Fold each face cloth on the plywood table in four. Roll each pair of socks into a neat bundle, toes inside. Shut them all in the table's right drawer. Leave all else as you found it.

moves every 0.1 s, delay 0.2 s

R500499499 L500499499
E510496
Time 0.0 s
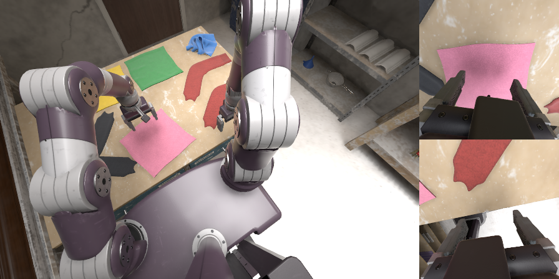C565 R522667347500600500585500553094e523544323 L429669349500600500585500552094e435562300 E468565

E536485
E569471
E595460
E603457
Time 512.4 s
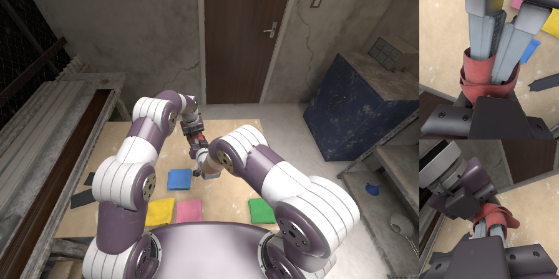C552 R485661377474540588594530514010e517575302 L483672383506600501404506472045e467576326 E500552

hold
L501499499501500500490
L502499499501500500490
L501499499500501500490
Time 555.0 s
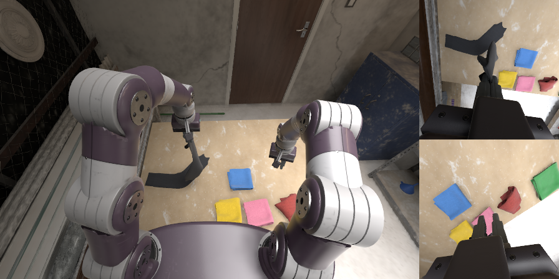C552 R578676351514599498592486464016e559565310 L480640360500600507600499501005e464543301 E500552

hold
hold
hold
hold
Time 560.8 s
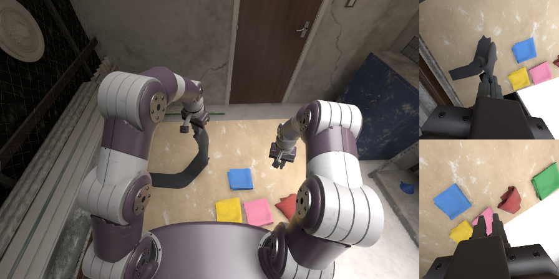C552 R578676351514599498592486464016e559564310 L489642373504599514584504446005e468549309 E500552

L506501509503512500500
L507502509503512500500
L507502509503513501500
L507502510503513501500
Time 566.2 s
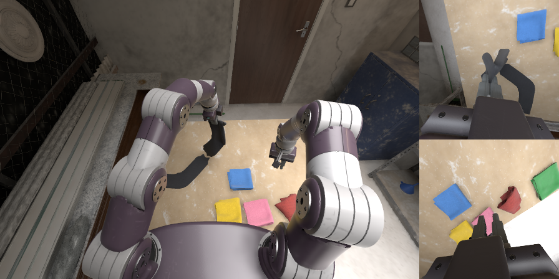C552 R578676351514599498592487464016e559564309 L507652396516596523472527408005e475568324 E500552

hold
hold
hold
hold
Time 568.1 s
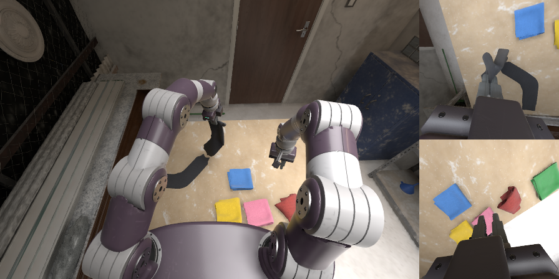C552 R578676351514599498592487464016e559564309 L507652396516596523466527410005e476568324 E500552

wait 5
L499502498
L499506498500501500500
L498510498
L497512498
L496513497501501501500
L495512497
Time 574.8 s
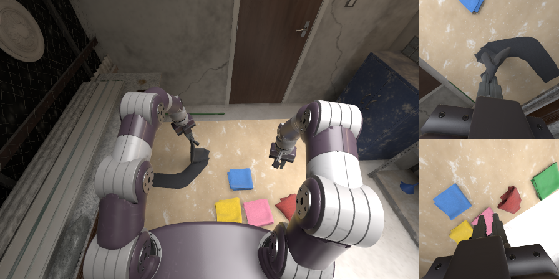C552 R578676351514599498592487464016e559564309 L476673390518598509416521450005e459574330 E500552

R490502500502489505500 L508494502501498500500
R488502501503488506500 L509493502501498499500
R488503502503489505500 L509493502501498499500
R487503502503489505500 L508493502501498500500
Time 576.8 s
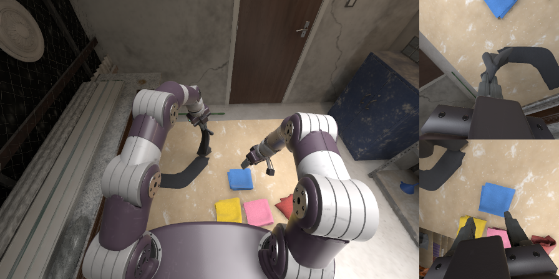C552 R547689360476596515589515544060e555575312 L494661396518597517425525439005e468571327 E500552

R478510508504492499500 L507493501501497499500
R478511509503492499500 L506493500501497500500
R477511510504493499500 L506493500501497500500
R476511511504493499500 L506494500501497500500
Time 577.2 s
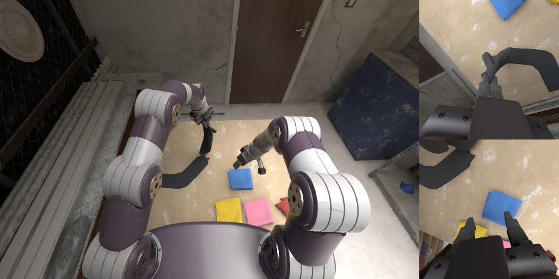C552 R538693364477596517583510555060e550579314 L497658396517597519428526436005e470570326 E500552

R475512511504492499500 L506493500501497500500
R475512511504492498500 L506493500501497500500
R476512511504492498500 L506493500501497500500
R479510509503494499500 L504494500500497500500
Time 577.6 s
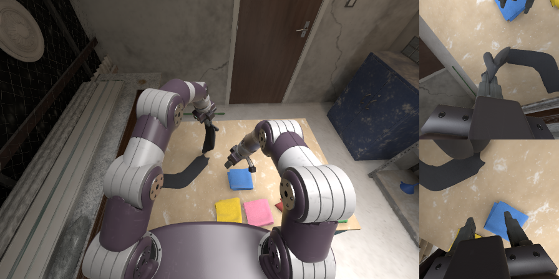C552 R527699369477596519576506565060e544586318 L500655397516596522431527433005e472569325 E500552

R485507506503496500500 L503496500500498500500
R492503503
R498499501501499500500 L501498498
R500499499 L500498498
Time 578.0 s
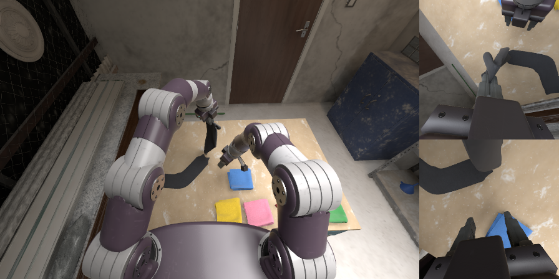C552 R519704372477595520570502571060e538591320 L502654397515596523433527431005e473569324 E500552

hold
hold
hold
R499499499
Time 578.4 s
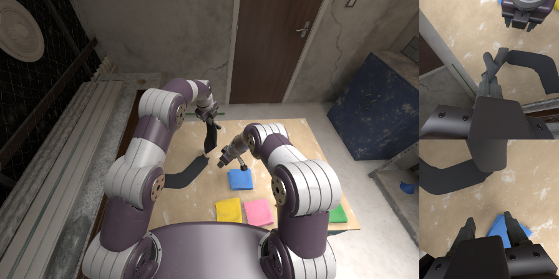C552 R519704373477595521570501571060e538592320 L502653397515596523433527431005e473568324 E500552

hold
R499499499
hold
hold
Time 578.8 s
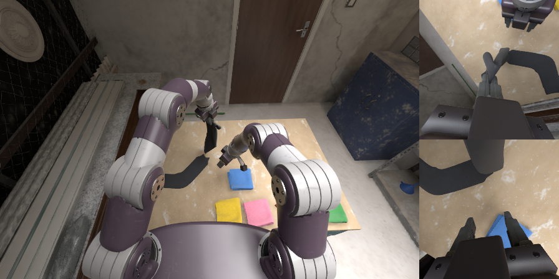C552 R519704373477595521570501571060e538592320 L502653397515596523433527431005e473568324 E500552

hold
hold
hold
hold
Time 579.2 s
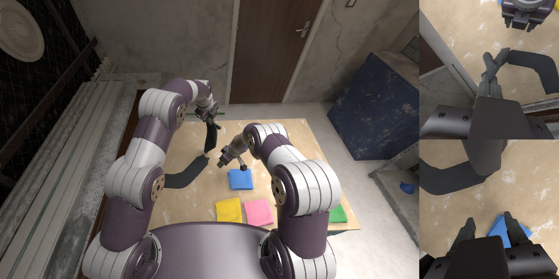C552 R519704373477595521570501571060e538592320 L502653397515596523433527431005e473568324 E500552

hold
hold
hold
hold
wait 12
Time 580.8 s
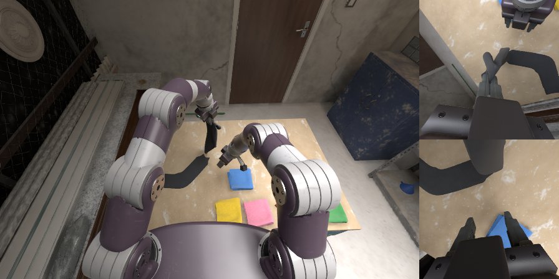C552 R519704373477595521570501571060e538592320 L502653397515596523433527431005e473568324 E500552

hold
hold
hold
hold
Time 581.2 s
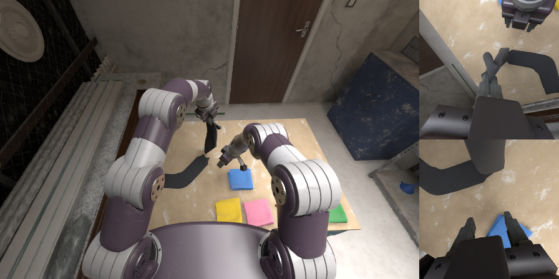C552 R519704373477595521570501571060e538592320 L502653397515596523433527431005e473568324 E500552

L501500497500499500500
L502501494500498499500
L504502492500498499500
L505502490500497499500
L505503489500497499500
L505504488499497500500
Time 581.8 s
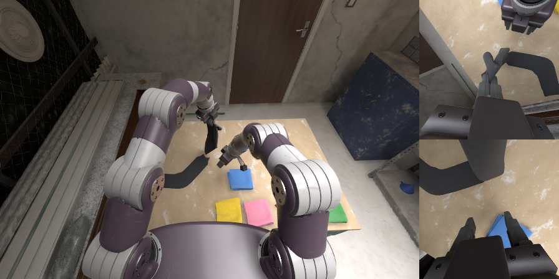C552 R519704373477595521570501571060e538592320 L503654396516596523435527429005e474568323 E500552

L506503489499497500500
L506503489499497499500
L504502491500497499500
L502502493500498499500
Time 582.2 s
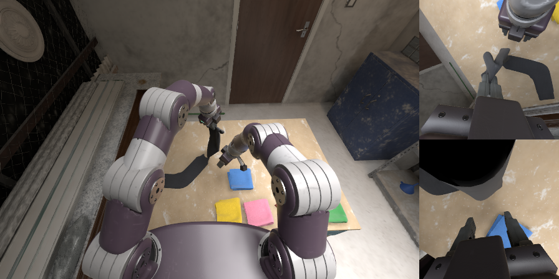C552 R519704373477595521570501571060e538592320 L506656391515596523439527426005e476566322 E500552

hold
hold
L500499499
hold
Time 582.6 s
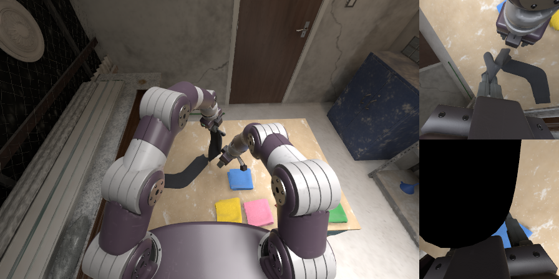C552 R519704373477595521570501571060e538592320 L507657389516596523441528424005e476565321 E500552

hold
hold
hold
L500499499
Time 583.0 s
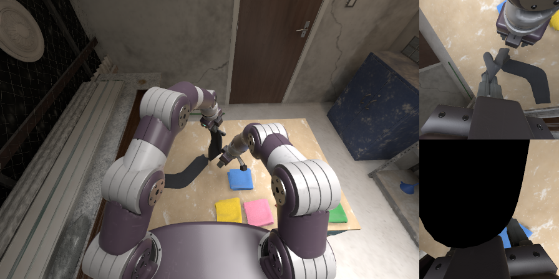C552 R519704373477595521570501571060e538592320 L507657389516596523441528424005e476565321 E500552

hold
hold
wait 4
L500502498
L499505498
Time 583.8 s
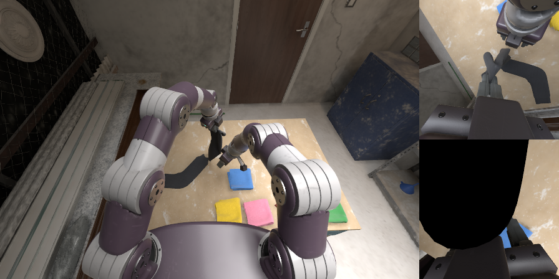C552 R519704373477595521570501571060e538592320 L507657389516596523441528424005e476565321 E500552

L497509498
L496511498
L495511497
L493510496500500501500
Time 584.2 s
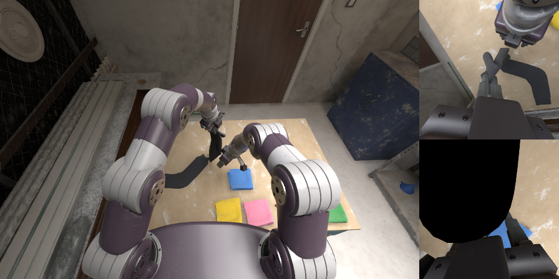C552 R519704373477595521570501571060e538592320 L507661389516596523441528424005e476566321 E500552

L491508495
L490507495
L489507495
L488508495499501500500
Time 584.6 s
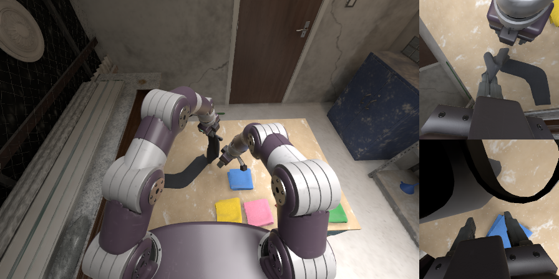C552 R519704373477595521570501571060e538592320 L504665388515596523441527424005e476568322 E500552

L488508495499501501500
L489508494
L490508494
L490508495500501500500
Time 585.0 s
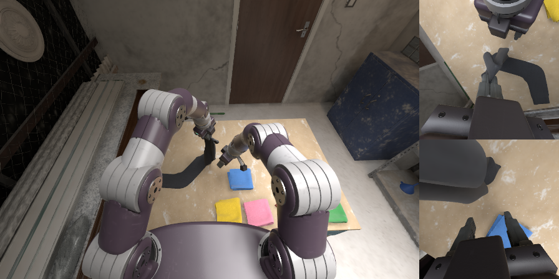C552 R519704373477595521570501571060e538592320 L499669386515597522440526425005e474568323 E500552

L490508495499501500500
L490508495
L490509495500501500500
L490508495500501500500
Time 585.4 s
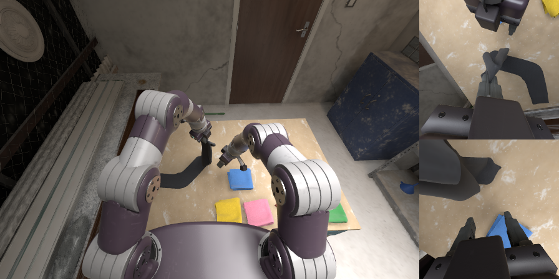C552 R519704373477595521570501571060e538592320 L495673384515597521439525425005e472569324 E500552

L490508495
L490508495499501500500
L490508495
L490508495
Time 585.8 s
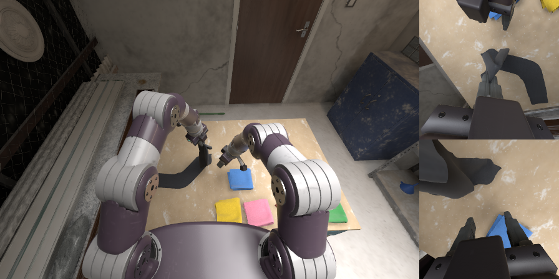C552 R519704373477595521570501571060e538592320 L490677383515597520438525425005e470570325 E500552

L492506496500501501500
L494504497
L497502498500500500500
hold
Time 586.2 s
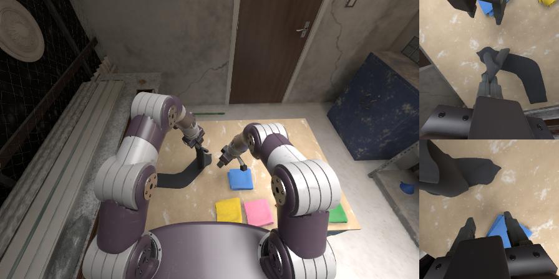C552 R519704373477595521570501571060e538592320 L487680381515597519437524426005e468572326 E500552

hold
hold
hold
hold
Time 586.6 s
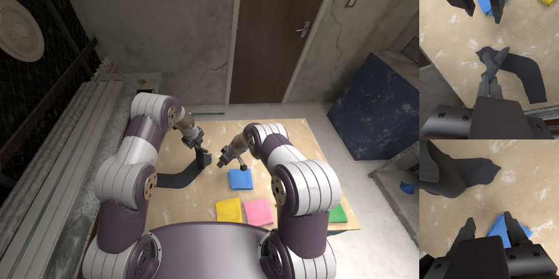C552 R519704373477595521570501571060e538592320 L486681381515597519437524426005e467572326 E500552

hold
hold
hold
hold
hold
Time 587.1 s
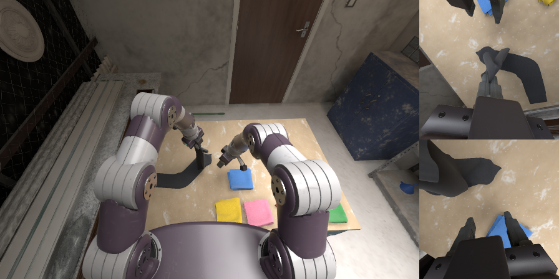C552 R519704373477595521570501571060e538592320 L486681381515597519437524426005e467572326 E500552

L498499497
L495499495499501500500
L492500494
L490500493499501499500
L489499492499501499500
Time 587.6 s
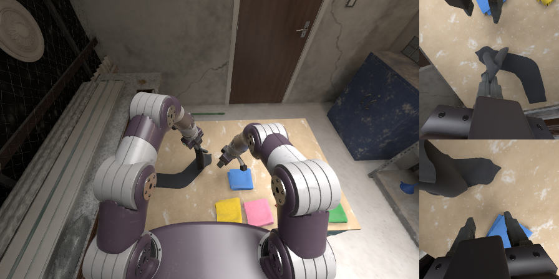C552 R519704373477595521570501571060e538592320 L485681381515597518437524426005e467572326 E500552

L489499492498501500500
L489500492498501500500
L489500492
L490500492499501500500
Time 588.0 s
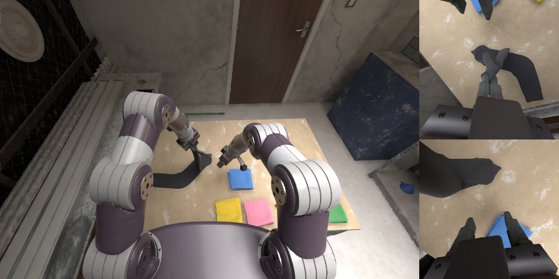C552 R519704373477595521570501571060e538592320 L481681378516597516436523427005e464571325 E500552

L490500492498501500500
L489500492498501500500
L489500492499501500500
L489500492499501500500
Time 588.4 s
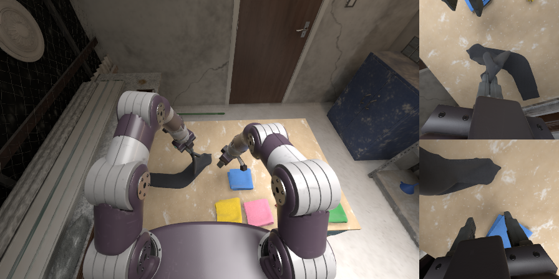C552 R519704373477595521570501571060e538592320 L476682375517598514435522427005e461570325 E500552

L490499492498501500500
L492499493
L494500495499501500500
L497500497
